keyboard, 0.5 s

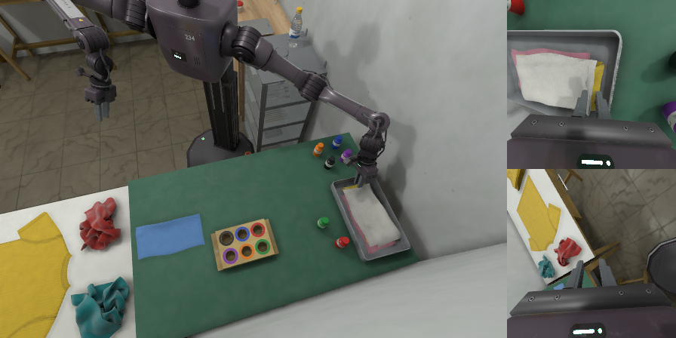R -571 796 642, -26 87 -43, 20 48 85, 28. L 478 950 439, 8 93 -35, -22 36 91, 14. Base. Camera 996, 3 89 46, 100 -3 0

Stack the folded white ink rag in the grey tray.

L> d1 r36 s4 k1
